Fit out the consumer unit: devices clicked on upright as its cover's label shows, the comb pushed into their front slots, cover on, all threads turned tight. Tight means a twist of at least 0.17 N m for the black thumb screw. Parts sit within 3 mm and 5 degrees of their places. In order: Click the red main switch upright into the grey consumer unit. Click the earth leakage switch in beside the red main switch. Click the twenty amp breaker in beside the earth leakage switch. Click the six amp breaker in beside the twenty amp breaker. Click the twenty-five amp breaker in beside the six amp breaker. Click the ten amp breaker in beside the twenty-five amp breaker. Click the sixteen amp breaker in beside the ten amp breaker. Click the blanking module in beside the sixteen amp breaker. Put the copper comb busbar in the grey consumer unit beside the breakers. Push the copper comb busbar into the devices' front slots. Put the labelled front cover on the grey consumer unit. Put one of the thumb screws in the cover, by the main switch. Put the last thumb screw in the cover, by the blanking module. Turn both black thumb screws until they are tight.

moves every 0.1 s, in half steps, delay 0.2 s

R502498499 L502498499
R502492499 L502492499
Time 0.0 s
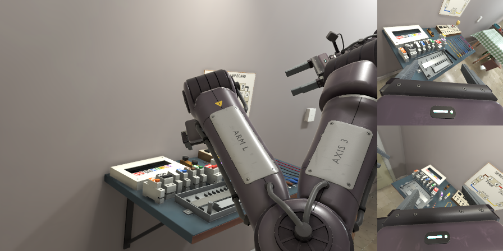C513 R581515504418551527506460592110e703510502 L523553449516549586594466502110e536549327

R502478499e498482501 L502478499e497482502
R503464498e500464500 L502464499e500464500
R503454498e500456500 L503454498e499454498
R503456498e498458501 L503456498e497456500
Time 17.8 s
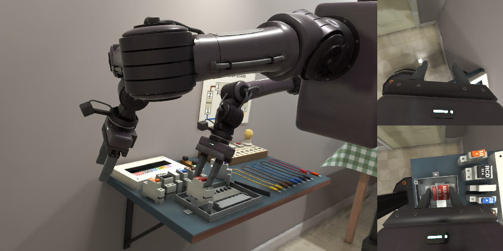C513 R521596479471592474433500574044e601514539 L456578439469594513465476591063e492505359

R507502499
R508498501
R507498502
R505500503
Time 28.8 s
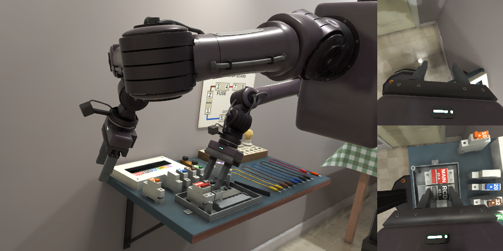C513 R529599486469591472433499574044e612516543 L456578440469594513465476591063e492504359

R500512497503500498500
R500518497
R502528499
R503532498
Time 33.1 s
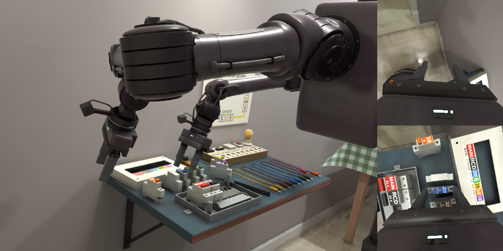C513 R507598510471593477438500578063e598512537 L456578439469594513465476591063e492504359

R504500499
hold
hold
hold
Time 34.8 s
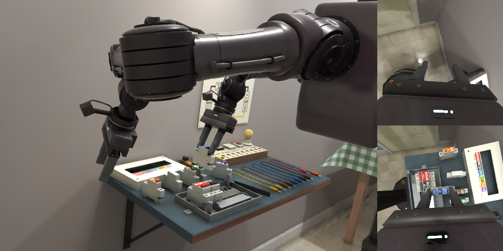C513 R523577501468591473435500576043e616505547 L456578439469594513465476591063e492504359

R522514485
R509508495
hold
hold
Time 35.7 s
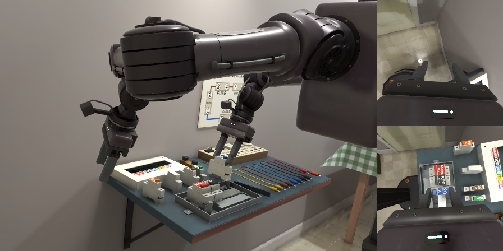C513 R536581493466589469433500574043e624509548 L456578439469594513465476591063e492505359

R500548497501500502500
R500556497
R500556497501500502500e491518492
R500538497e491510495
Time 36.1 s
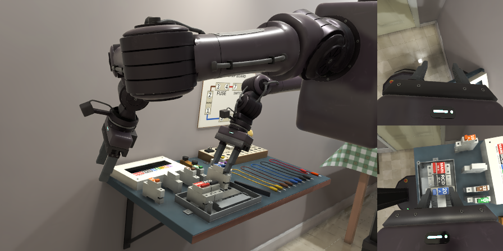C513 R535587492466589469433500574043e624512547 L456578439469594513465476591063e492505359

R502518499e495508497
R504510499
R504508499
R506506501
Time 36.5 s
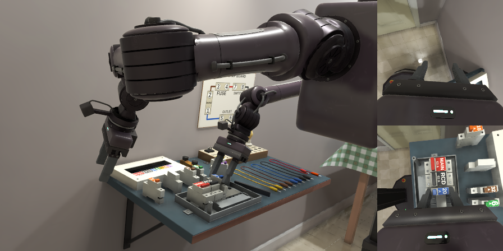C513 R535597492466589470433499574043e623515546 L456578439469594513465476591063e492505359

R508502501
R507500502
R506500501502500499500
R502504499506500495500
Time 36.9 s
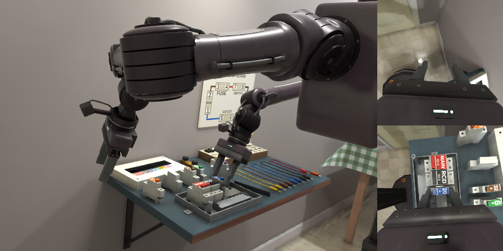C513 R536598492466589470433499574043e624516546 L456578439469594513465476591063e492505359

R500506497508500491500
R502504499
hold
hold
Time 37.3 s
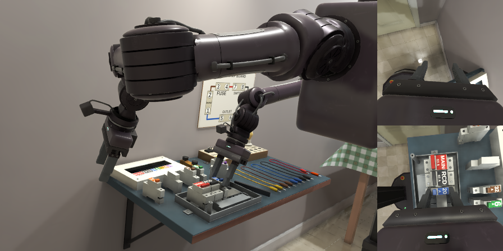C513 R535599491469591473433499574043e620516546 L456578439469594513465476591063e492505359

hold
R502506499505500496500
R500512497506500495500
R500518497503500495500
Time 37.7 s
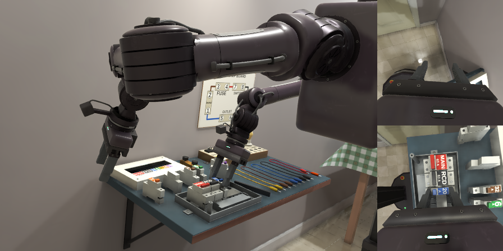C513 R535599491469591473433499574043e620516545 L456578440469594513465476591063e492505359

R502528499
R503534500
R503536500
R503530500502500499500
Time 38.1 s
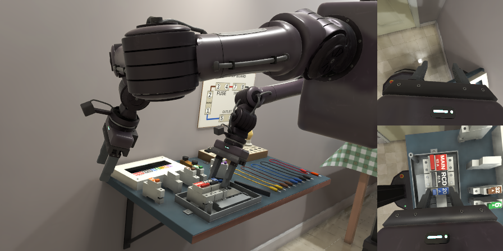C513 R535600491471593475433499574043e617516544 L456578439469594513465476591063e492505359

R504522499503500500514
R504512499
R504504499
R504500499
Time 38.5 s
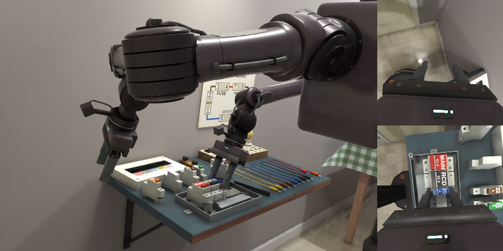C513 R535600491471592475433499574044e617516545 L456578439469594513465476591063e492505359

hold
R503494498
hold
R501496502
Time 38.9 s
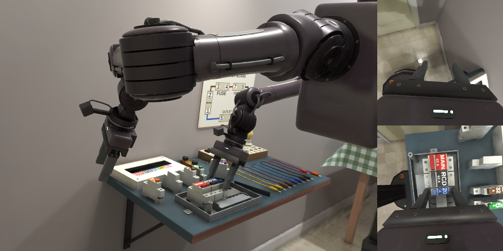C513 R535600491471593475432499574058e617516545 L456578439469594513465476591063e492505359

R501498502
hold
hold
R503490500
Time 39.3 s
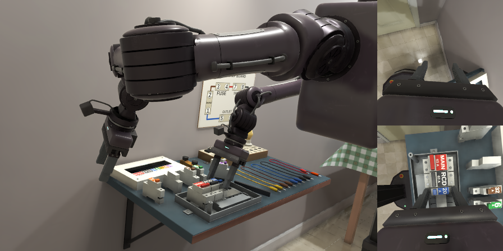C513 R535600491471593476432498574058e617516545 L456578439469594513465476591063e492505359

R503478500
R499456508
R494444518499500498506
R483452547
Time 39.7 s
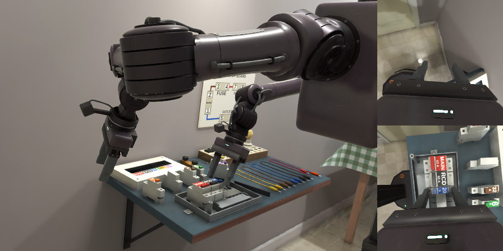C513 R535597491471593476432498574058e617515545 L456578439469594513465476591063e492505359

R472470571
R464486593
R459498602502502499500
R464514593
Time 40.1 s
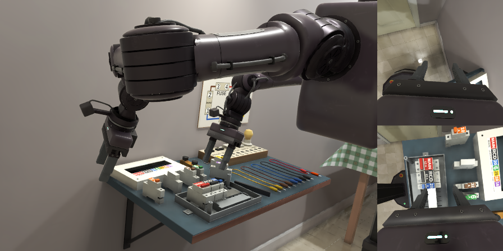C513 R531588501472593475433499574064e617509547 L456578439469594513465476591063e492505359

R470524575500500500500
R483524547500500500500
R493518523
R501510507
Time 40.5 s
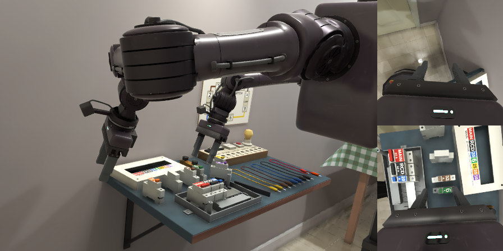C513 R522591522473593475433500574064e613507546 L456578440469594513465476591063e492505359

R504502502
hold
hold
hold
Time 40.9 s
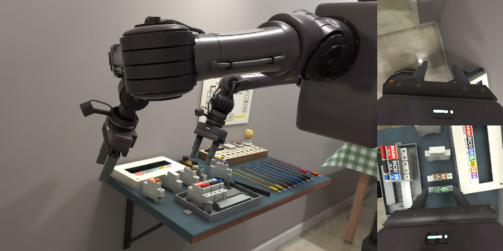C513 R521593524473593476433500574064e612508545 L456578439469594513465476591063e492504359

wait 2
R503504500
R503514500
R502530499
R502538499500500500467
R502532499
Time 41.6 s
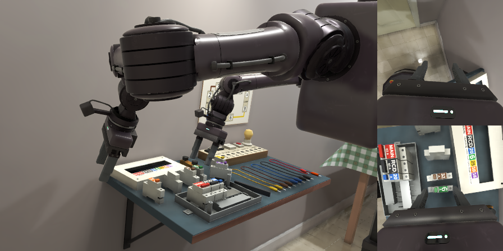C513 R521595524473593476433500574064e612508545 L456578439469594513465476591063e492504359

R502520499
R503508500
hold
hold
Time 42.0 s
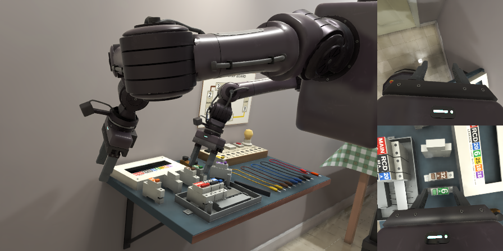C513 R521602524473593476433500574064e610511544 L456578440469594513465476591063e492504359

hold
hold
R503492500
R503480500
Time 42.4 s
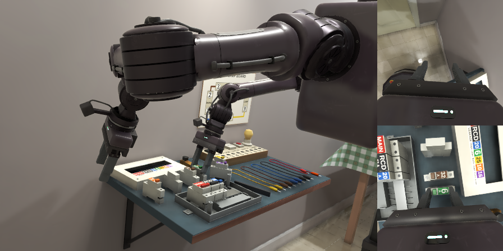C513 R521602524473593476433500574044e610512544 L456578440469594513465476591063e492504359

R503454500
R503430498
R507414492
R515412483498500501500
